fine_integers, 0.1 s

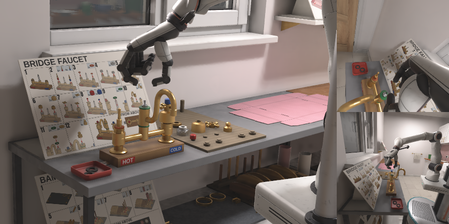R 540 349 209, -9 4 -100, 45 89 0, 21, tips 24 37 155, 24 96 157, 9 62 105, -14 57 94, -30 56 84. Base. Camera -927 921 559, 88 -39 -26, -39 -92 4
54017,34920,20859,-6993,-29641,-313,2058,2394,3702,15467,2382,9629,15675,879,6150,10512,-1382,5741,9393,-3020,5571,8412,0,0,0

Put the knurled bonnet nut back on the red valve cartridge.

54050,34900,20861,-6994,-29638,-315,3113,2394,2802,16567,2282,10829,16975,779,6250,11812,-1385,5747,9392,-2990,5571,8429,-19,1,0
